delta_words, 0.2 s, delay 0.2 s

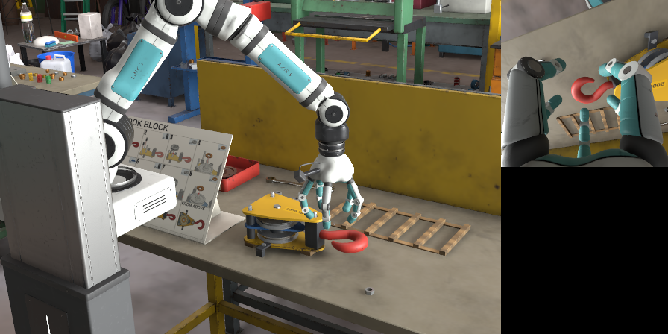R 163 677 1467, 0 100 0, 29 0 96, 87, tips 0 -58 147, 46 -15 147, 29 40 147, -28 38 147, -48 -15 147. Base. Camera 833, -1 35 94, 100 4 0

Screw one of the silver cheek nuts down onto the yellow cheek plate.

R right 57 down 49 near 80 ccw 18 close 33t500516500i482506500m489485500r511485500l518506500 B500500500
